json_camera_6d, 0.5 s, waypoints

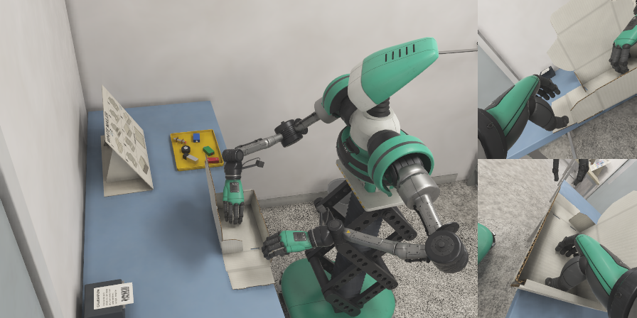R -6 205 1810, -4 79 62, 9 62 -78, 66, tips 15 7 124, 21 87 126, 4 88 126, -12 88 122, -28 91 108. L 116 303 1584, -53 61 59, 85 32 43, 52, tips 15 -13 124, 21 -80 125, 4 -80 125, -12 -81 121, -28 -83 109. Base. Camera 2150, 3 -79 -62
{"right": {"position": [-0.006, 0.205, 1.810], "rotation": [0.996, -0.022, 0.091, 0.086, 0.617, -0.782], "gripper": 0.066, "thumb": [0.015, 0.007, 0.124], "index": [0.021, 0.087, 0.126], "middle": [0.004, 0.088, 0.126], "ring": [-0.012, 0.088, 0.122], "little": [-0.028, 0.091, 0.108]}, "left": {"position": [0.116, 0.303, 1.584], "rotation": [-0.070, -0.724, 0.687, 0.845, 0.322, 0.426], "gripper": 0.052, "thumb": [0.015, -0.013, 0.124], "index": [0.021, -0.080, 0.125], "middle": [0.004, -0.080, 0.125], "ring": [-0.012, -0.081, 0.121], "little": [-0.028, -0.083, 0.109]}, "base": [0.000, 0.000, 0.000]}

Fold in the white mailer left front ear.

{"right": {"position": [-0.007, 0.215, 1.818], "rotation": [0.995, -0.019, 0.095, 0.086, 0.616, -0.783], "gripper": 0.067, "thumb": [0.015, 0.006, 0.124], "index": [0.021, 0.088, 0.126], "middle": [0.004, 0.088, 0.126], "ring": [-0.012, 0.088, 0.122], "little": [-0.028, 0.090, 0.108]}, "left": {"position": [0.116, 0.303, 1.584], "rotation": [-0.070, -0.724, 0.686, 0.845, 0.322, 0.426], "gripper": 0.052, "thumb": [0.015, -0.013, 0.124], "index": [0.021, -0.080, 0.125], "middle": [0.004, -0.080, 0.125], "ring": [-0.012, -0.081, 0.121], "little": [-0.028, -0.083, 0.109]}, "base": [0.000, 0.000, 0.000]}
